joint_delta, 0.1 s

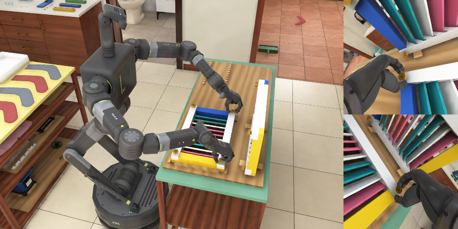R joints 80 41 -88 79 73 -47 15, 611 -191 78, 0 0 -100, 89 46 0, 28, tips 15 25 124, 23 68 125, 6 68 125, -10 41 64, -21 39 59. L joints 80 34 -88 84 43 -73 79, 611 191 78, 1 -1 -100, -93 -36 -1, 28, tips 15 -25 124, 24 -69 126, 7 -69 125, -10 -41 64, -21 -40 58. Torso joints 291. Base. Camera 703 -1222 1171, -24 74 -63, 96 28 -3

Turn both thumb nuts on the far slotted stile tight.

R481481548411699472134501t500500500i500500500m500500500r500500501l500500501 L494435517442483361653500t500500500i500500500m500501500r500500501l500500501 B500500500
